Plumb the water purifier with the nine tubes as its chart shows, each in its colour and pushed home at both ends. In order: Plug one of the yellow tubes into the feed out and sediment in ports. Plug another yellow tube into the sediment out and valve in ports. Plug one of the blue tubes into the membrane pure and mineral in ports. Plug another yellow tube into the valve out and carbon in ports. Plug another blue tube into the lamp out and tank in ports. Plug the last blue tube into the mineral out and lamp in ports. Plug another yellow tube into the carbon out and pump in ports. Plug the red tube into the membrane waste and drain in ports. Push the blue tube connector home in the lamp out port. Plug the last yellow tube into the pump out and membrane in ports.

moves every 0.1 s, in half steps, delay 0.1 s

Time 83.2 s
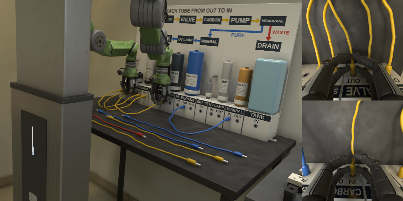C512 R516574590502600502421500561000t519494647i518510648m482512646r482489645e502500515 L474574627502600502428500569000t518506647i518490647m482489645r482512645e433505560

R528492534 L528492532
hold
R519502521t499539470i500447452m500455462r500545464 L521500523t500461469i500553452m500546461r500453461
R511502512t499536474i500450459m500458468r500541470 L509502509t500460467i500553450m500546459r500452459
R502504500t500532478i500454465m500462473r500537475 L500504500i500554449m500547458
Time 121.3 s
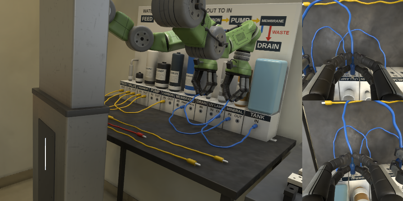C512 R583546511491600497427495568000t519491648i518507648m482512646r482488646e539497455 L558547531497600491427504569000t519508648i518492648m482489646r482513646e487498514

R503534508507500493500 L503532508505500495500
R505556511512500489500 L507552511507498493500
R506566515514500488500 L510564515509498491500
R508572517514498488500 L510570515510498489500
R508572517512498487500 L512570516507498491500
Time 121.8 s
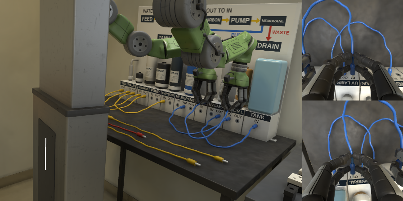C512 R585559514498600505426495567000t519491648i518507648m482512646r482488646e537504453 L560559534502600496427504568000t519508648i518492648m482489646r482513646e486503514

R508564513507500491500 L510562515505498493500
R509552511505500495500 L508550513
R507538509 L505536509502500498500
R503526505 L503524505
L500512502
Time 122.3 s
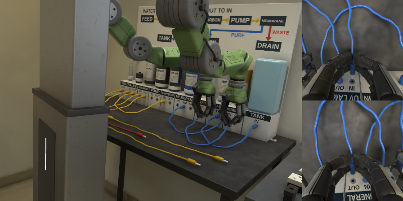C512 R587573518503600509426496567000t519491648i518507648m482512646r482488646e536508453 L563573538505600500426504568000t519508648i518492648m482489646r482513646e486507514

L498502500500500498500
R498498500
hold
hold
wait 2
L500496498
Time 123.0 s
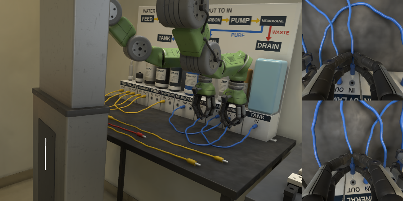C512 R588574518503600509426496567000t519491648i518507648m482512646r482488646e536508453 L563574538506600500427505568000t519508648i518492648m482489646r482513646e486507514

R496496497
hold
R498498500
hold
R502500502t499537474i500451457m500455465r500546465 L502500502t500463473i500549458m500546464r500455465
R507500507t499541468i500447447m500450456r500551456 L509502509500498500500t500458467i500553448m500551455r500449456
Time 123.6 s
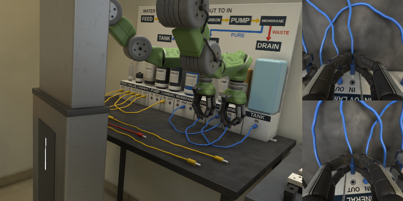C512 R587574518503600509426496567000t519491648i518507648m482512646r482488646e536508453 L563573538506600500427505568000t519508648i518492648m482489646r482513646e486507514

R513500512502500500500t499542467i500447446m500449455r500551455 L512502514t500458466i500554447m500551454r500449455
R514500514 L512502514
R512498516i500448447 L512500514
R510498514 L510498514
R510496514 L510496514
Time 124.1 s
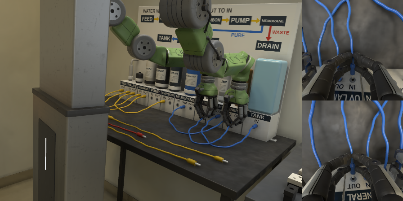C512 R591575522502599510426495567000t519491647i518505647m482511646r482488646e539506456 L566574541506600500426504567000t519508647i518492648m482489646r482512646e490506516

R510494514 L508496513
R510490515 L512494514
R514490518 L516492518
R519490525 L519492523502500498500
R524490530 L523494527
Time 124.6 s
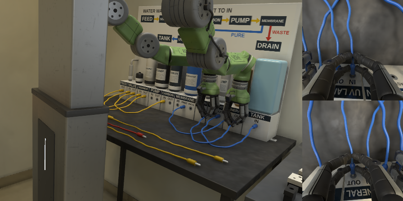C512 R592574523502600509426495567000t519491647i518505647m482511646r482488646e542504459 L568574544506600500426504567000t519508647i518492648m482489646r482512646e493504519

R526488532 L526490532
R531488539 L531490537
R531490539 L528494532
R529490538 L528494532
R513500520t500540469i500449450m500453459r500548459 L521494523
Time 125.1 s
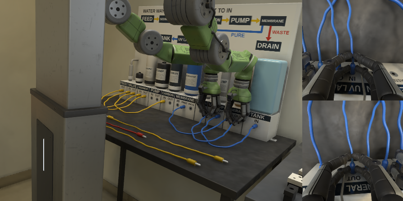C512 R595573526502600509425495566000t519491647i518505647m482509645r482490645e546501464 L570573546504600499426504567000t519508647i518492648m482489646r482512646e497501521

R503502506t500537473i500452456m500456465r500545465 L509496511
R494506497t499534477i500455462m500460470r500541470 L502498502
R491506493t499531481i500459469m500464476r500537476 L496500497
R489506492t500527484i500463475m500469481r500532481 L495500495
R491506493t500523487i500468479m500474485r500527485
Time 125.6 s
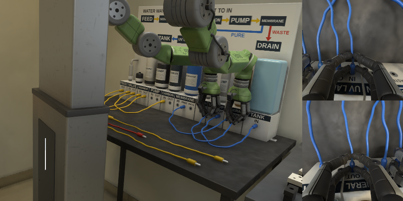C512 R594573526503599510426495567000t519491647i518505647m482509645r482490645e543503461 L570573545506600500426504567000t519508647i518492648m482489646r482512646e494503519

Rt500519491i500474485m500480490r500522490
Rt500515494i500480490m500486494r500515494
Rt500510496i500486494m500493497r500509497
R495508495t500508496i500489494m500494498r500507497 Lt500462471i500550454m500547460r500452461
R496508497t500499498i500499497m500502500r500500499 L498500498t500480486i500531478m500529481r500470482
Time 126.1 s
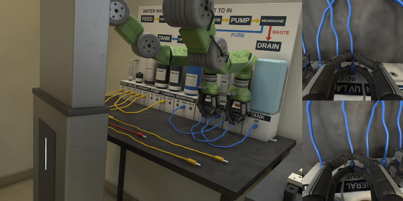C512 R594572526503599511426495567000t519491648i518506648m482509645r482489646e542504459 L570573545506600500426504567000t519508647i518492648m482489646r482512646e493504519

Rt500490499i500512499m500510501r500492501 L500500500t500505498i500499496m500501498r500498498
R496506499t500487500i500516500m500513502r500490502 Lt500514499i500486499m500489500r500509500
Ri500517500m500511501r500490501 Lt500514501i500484501m500488501r500510501
R498500500i500517501m500506501r500495501 Lm500489501r500510501
R494484497i500515501m500502500r500498500 L496484497t500503501i500495501m500496501r500504501
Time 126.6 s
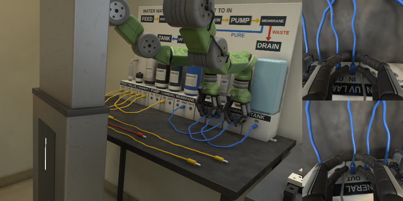C512 R594574525503599510426495567018t519479647i518514645m482520646r482480647e543504460 L570574545506600500426504567021t519520646i518482646m482481646r482519646e493504519

R491456493i500502501 L493462495m500497501
R490442472500510500500i500497501 L482448487500494500500t500499499r500499500
R492450438498528502500i500496500 L461448474498482502500t500499500i500501500m500501500
R498468415497544504500 L449462471498470502500t500499500r500499500
R507484408499552506500 L449482475498460502500
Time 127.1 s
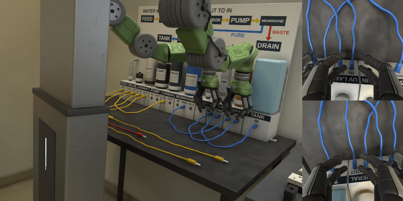C512 R593564520503599510432495573029t519478647i518523647m482522646r482478647e539505455 L566565543506600500422505563029t519522647i518477647m482477647r482523647e489504517

R512498413499554506500i500499500 L454496486497456504500
R517502418497554506500 L458502494497454504500
R519502422497554504500 L464502501498456502500
R521500422497554504500 L465502503498456502500
R519500422497554506500e495506475 L465500503498456502500
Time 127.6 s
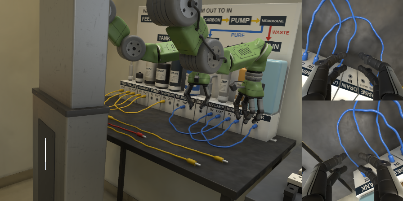C512 R596562499503600508469493595028t519478647i518522647m482522646r482478647e535506443 L555562539505600501405504532028t519522647i518478647m482478647r482522647e479508513

R519498422497554506500e497506477 L465498503498456502500e478502497
R519500422497552504500 L465498503498456502500
R521500422497552504500 L467500504498456502500
R521500422497552504500 L467502504498456502500
R519500424497554504500 L467502504498456502500
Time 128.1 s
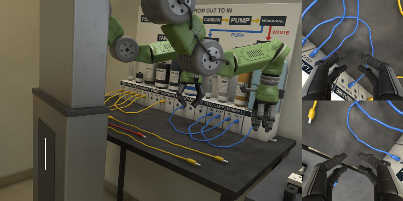C512 R602563476502600505523495597028t519478647i518522647m482522646r482478647e533507437 L546563541503600500401503488028t519522647i518478647m482478647r482522647e473509512

R519502424497554504500 L465502505498456502500
R519506422497554504500 L463506503498456502500
R518508428497548504500 L467508502498460502500
R515512437497542504500 L472512500498466502500
R511512451498532502500 L478512499498474500500
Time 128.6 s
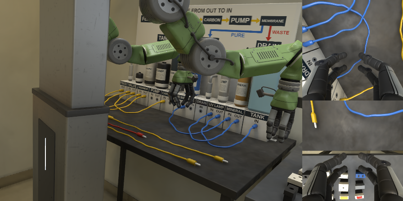C512 R608564456499600504566498575028t519478647i518522647m482522646r482478647e534506432 L537564542502600499413501450028t519522647i518478647m482478647r482522647e466512510

R505510464498522502500 L482512500500482500500
R501506480498514500500 L486506500500488500500
R499500492500506500500
hold
hold
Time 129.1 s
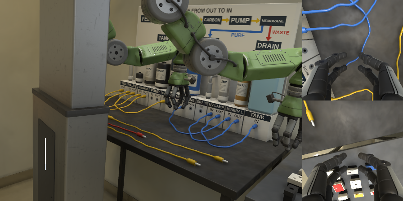C512 R610567448498600503579500561028t519478647i518522647m482522646r482478647e535506431 L533566542502600498422501437028t519522647i518478647m482478647r482522647e463513509

hold
B497502502
B488506506
L496500499 B476512513
B464518520
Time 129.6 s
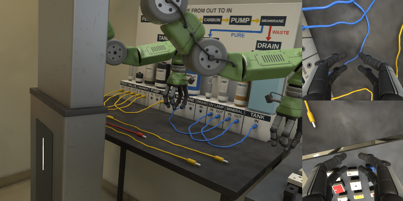C512 R608567449498600503578500562028t519478647i518522647m482522646r482478647e533506431 L530567542502600498423500436028t519522647i518478647m482478647r482522647e461513508

B454524525
B447527528
B444528530
B444527531
B449525529
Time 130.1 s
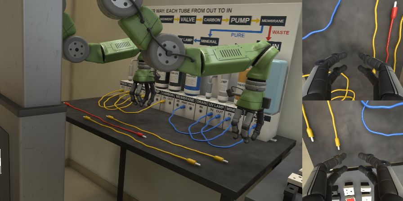C512 R577566455498600503572499570028t519478647i518522647m482522646r482478647e508506430 L491566540503600498430501429028t519522647i518478647m482478647r482522647e429513501

B456522524
L506500499500500502500 B466517519
B477512513
hold
hold
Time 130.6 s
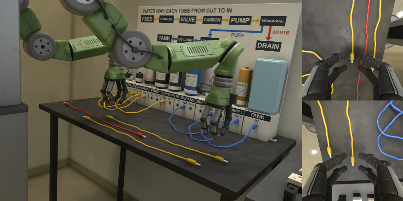C512 R556566458498600503566499575028t519478647i518522647m482522646r482478647e487506429 L464566536503600499435501424028t519522647i518478647m482478647r482522647e403513492

hold
hold
hold
hold
hold
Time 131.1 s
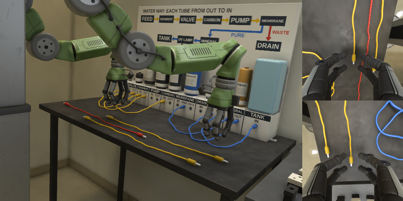C512 R558567459497600503566500575028t519478647i518522647m482522646r482478647e487506429 L466566537502600498435500424028t519522647i518478647m482478647r482522647e403513493

hold
hold
hold
hold
R501510496 L498510498
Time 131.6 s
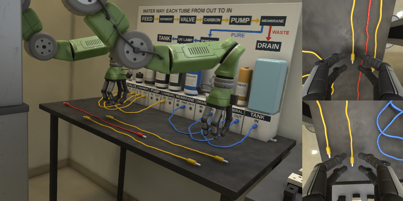C512 R557566459498600503566500575028t519478647i518522647m482522646r482478647e487506429 L465566537502600498435500424028t519522647i518478647m482478647r482522647e402513492

R499524492500498500500 L497526495
R501542490 L497544495
R503552490498498498500 L498554498
R501552494 L500554500
R500544498 L500544500
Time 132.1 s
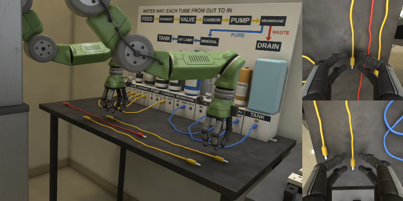C512 R558576457498600502565500576028t519478647i518522647m482522646r482478647e487508428 L465576537502600498435500424028t519522647i518478647m482478647r482522647e402514492

R498532500 L500530498
R498518500 L498520498
R496508499 L496510497
hold
hold
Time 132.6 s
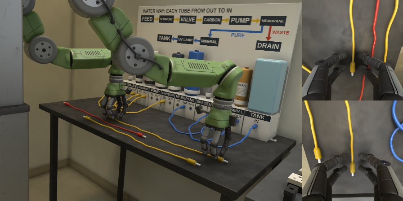C512 R558583457498600502565500576028t519478647i518522647m482522646r482478647e488510429 L466583536502600498435500424028t519522647i518478647m482478647r482522647e402515492

hold
R498508498t500504500i500497500m500497500r500503500 L498508500t500497500i500504500m500503500r500497500
R498516498500498502500t500506500i500495500m500495500r500505500 L498516498498502500500t500494500i500506500m500505500r500495500
R496514497t500506500i500495500r500505500 L498516498i500506500m500505500r500495500
R498506500t500506500i500495500m500495500r500505500 L498508500t500494500i500506500m500505500r500495500
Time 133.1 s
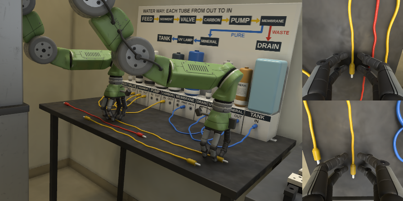C512 R558585457497600502565501576020t519483647i518519647m482519646r482481647e488510429 L466585536502600498434500425019t519517647i518482647m482481647r482519647e402516492

Rt500506500i500495500m500495500r500505500 L496506497t500495500i500506500m500505500r500495500
R498504500t499506499i500495500r500505500 Lt500495500i500506500m500505500r500495500
Rt499506499i500495500m500495500r500505500 Lt500495500i500506500m500505500r500495500
R498504500t500505500i500495500r500505500 Lt500495500i500506500m500500501r500498500
Rt500504500i500495500m500501500r500499500 Lt500494500i500506500m500499500r500501500
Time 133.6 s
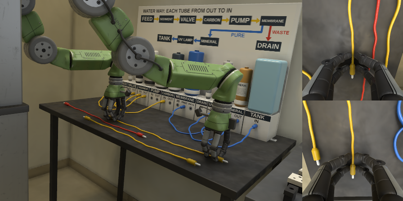C512 R558585457498600502565500576004t518492646i518512647m482514647r482486647e488510429 L466585536502600498434500425004t519510647i518490647m482486647r482514647e402516492

Rt500505500i500494500 Lt500493499i500507499
R498506500502500500500t500506500i500493499r500499500 Lt500497499i500504499m500501500r500499500
Rt500503499i500496499m500498500r500502500 Lt500488494i500517492m500516494r500485494
Rt500512494i500482492m500484494r500516494 L498506500500500500500t500479488i500529482m500528486r500472486
Rt500521488i500470483m500471486r500529486 Lt500472483i500538474m500535479r500465479
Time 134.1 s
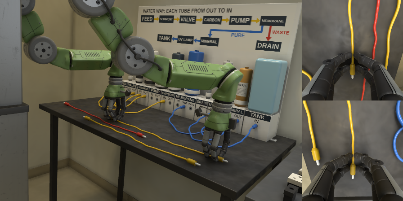C512 R558585457498600502565500576002t518493648i518511648m482515647r482485647e488510429 L466585536503600498434500425002t519509648i518491648m482487647r482514646e402516492

Rt500527483i500462475m500465479r500535479 L496506497t500473484i500538475r500466480
hold
R496500499m500466480 L496500497
R491476505498496500500 L498478498500504502500
R486446510500492500500 L500446500500508500500
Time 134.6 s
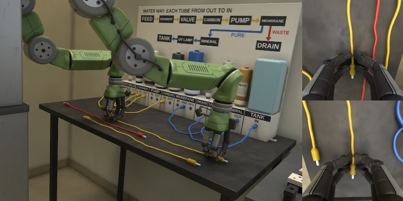C512 R558585457497600502565500576001t518494647i518510648m482512646r482488646e488510429 L466585536503600498434500425001t519508647i518491648m482488646r482512646e402516492

R481412518500488500500 L500412502500512500500
R475396523500484502500 L498394502498516500500
R467392532500476502500 L501390504498526500500
R460400543502470502500 L505396509498536500500
R447420559502460502500 L507418511498544500500
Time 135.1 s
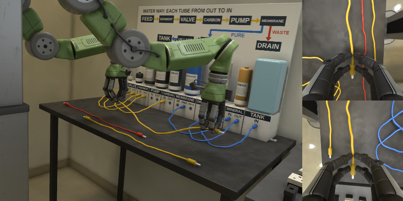C512 R552561463497600502552500586001t518494647i518510648m482512646r482488646e484506429 L466561537503600497422501437001t519508647i518491648m482488646r482512646e403512493

R438440572501452504500 L509442511498550500500
R431458577501446504500 L509462509498552500500
R429470579501444504500e493494519 L509474509498552500500
R426482581501446504500 L507484509498554498500
R428488581501446504500 L507490509496554497500
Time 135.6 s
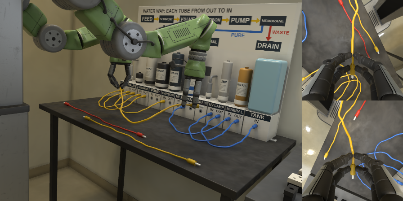C512 R535548482495600501509500600001t518494647i518510648m482512646r482488646e481501432 L469548540502600494402501478001t519508647i518491648m482488646r482512646e408505497

R429492579501444504500 L507494509496552497500
R429494579503444505500 L509494509498552498500
R427496579503446505500 L509494509500554498500
R429494579503448505500 L509496509498552498500
R429494579504446503500 L507496509498552498500
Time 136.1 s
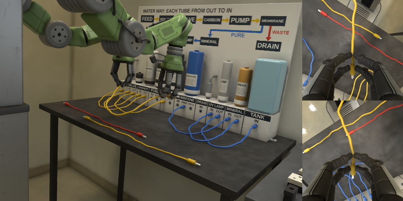C512 R516547504492600498460498592001t518494647i518510648m482512646r482488646e480500440 L471547543500600492404502527001t519508647i518491648m482488646r482512646e412501500

R431496575502446502500 L507496509498552498500
R438496566502454502500r500533480e497498548 L507496507498546498500
R448496553502462502500e498502542 L505496507498536498500e511480510
R463496537502472502500 L503496505500526500500
R474496525504482503500 L502496500500518500500
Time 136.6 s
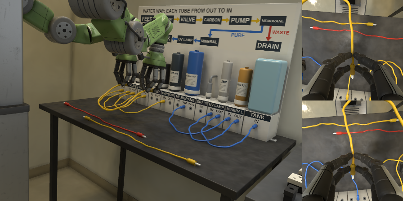C512 R501546521492600496426497567001t518494647i518510648m482512646r482488646e480499452 L473546545498599490422505562001t519508647i518491648m482488646r482512646e415497503

R486498510502492502500 L500498498500510500500
hold
R500498498502500500500
hold
hold
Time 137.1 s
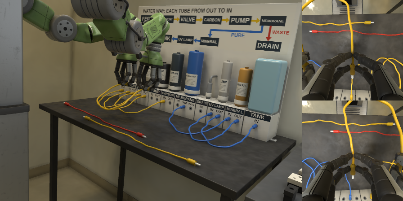C512 R498546524491600496422495563001t518494647i518510648m482512646r482488646e479498454 L473546545497599490426505567001t519508647i518491648m482488646r482512646e416496504

hold
hold
hold
R498500498
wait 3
B502501500
B510505500
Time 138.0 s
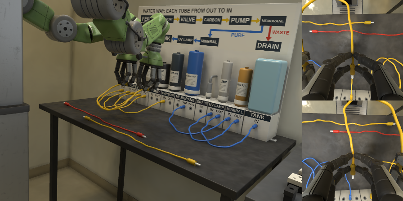C512 R498546524491600497422495563001t518494647i518510648m482512646r482488646e479499454 L473546545497599490426505567001t519508647i518491648m482488646r482512646e416496504

B521510500
R501502504498500500500 B531514500
R503504510 B539518500
B546521500
B550522499
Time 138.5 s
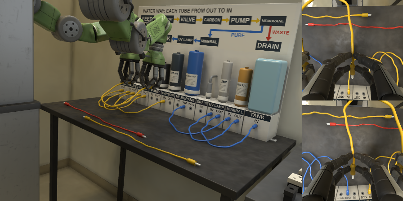C512 R502546535491600496422495563001t518494647i518510648m482512646r482488646e483498467 L477546557497600491426504567001t519508647i518491648m482488646r482512646e419496516

B550522499
B547521499
B541519500
B534516500
B526512500
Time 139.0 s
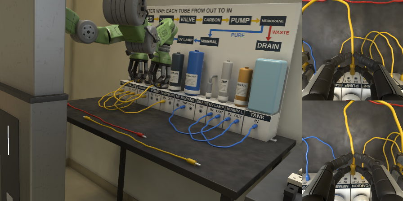C512 R510546564491599496422496563001t518494647i518510648m482512646r482488646e491498493 L485547585497599490426505567001t519508647i518491648m482488646r482512646e427496542

B515507500
hold
hold
hold
hold
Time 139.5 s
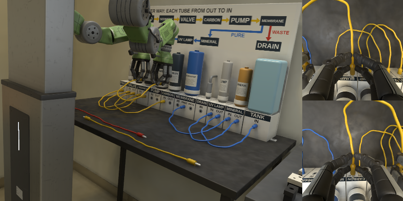C512 R512546571491600496422496563001t518494647i518510648m482512646r482488646e493498501 L487546592497599490426505567001t519508647i518491648m482488646r482512646e429496550

hold
hold
hold
hold
hold
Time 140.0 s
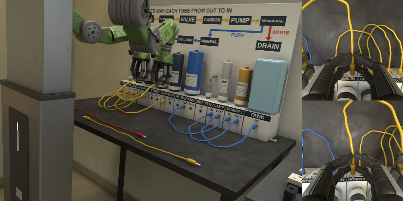C512 R512546571491600496422496563000t518494647i518510648m482512646r482488646e493498501 L487546592497599490426505567001t519508647i518491648m482488646r482512646e429496550

hold
hold
hold
hold
hold
